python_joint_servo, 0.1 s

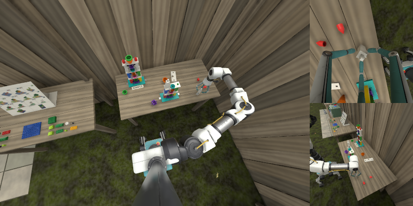R joints 107 76 -118 66 -81 76 35, 513 -618 100, 0 -1 -100, -68 73 0, 47, tips 0 -30 199, 26 15 199, -26 15 199. Torso joints 282. Base. Camera 112 -25 1081, 35 -8 -93, -23 -97 -1
arm.servo_j([1.863, 1.334, -2.058, 1.149, -1.418, 1.322, 0.604])
arm.gripper.move(0.047)
arm.move_thumb(0.000, -0.030, 0.199)
arm.move_index(0.026, 0.015, 0.199)
arm.move_middle(-0.026, 0.015, 0.199)
torso.move(0.282)
base.move(0.000, 0.000, 0.000)

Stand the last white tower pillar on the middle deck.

arm.servo_j([1.833, 1.329, -2.060, 1.139, -1.403, 1.292, 0.597])
arm.gripper.move(0.045)
arm.move_index(0.026, 0.014, 0.199)
arm.move_middle(-0.025, 0.014, 0.199)
